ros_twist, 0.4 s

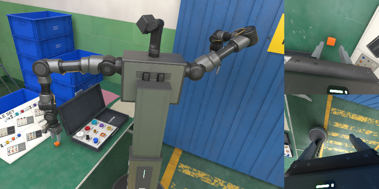R 374 -492 1299, 0 0 -100, -1 -100 0, 110. L 17 626 867, 0 0 -100, 50 86 0, 49. Base. Camera -997 122 1845, 87 -6 -50, -3 -100 8

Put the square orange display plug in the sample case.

right_twist: {linear: {x: 0.000, y: 0.000, z: 0.000}, angular: {x: 0.00, y: 0.00, z: 0.00}}
right_gripper: {position: 0.110}
left_twist: {linear: {x: -0.006, y: -0.001, z: -0.050}, angular: {x: 0.00, y: 0.00, z: 0.00}}
left_gripper: {position: 0.046}
cmd_vel: {linear: {x: 0.000, y: 0.000}, angular: {z: 0.000}}
